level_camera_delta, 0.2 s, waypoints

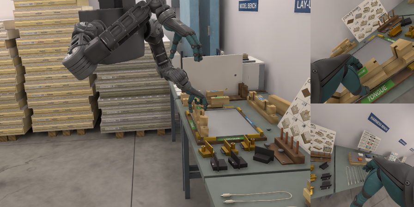R 97 173 1102, 0 100 0, 80 0 -60, 96, tips 15 -12 123, 21 106 124, 4 106 125, -13 107 122. L 201 556 1621, -1 100 -1, -100 -1 2, 47, tips 15 -16 125, 23 -78 126, 6 -78 126, -10 -40 65. Base. Camera 657, -2 30 95, 100 6 0

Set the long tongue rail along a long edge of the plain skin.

L501495500498497504497t500497500i500503500m500503500r500500502 B500500500
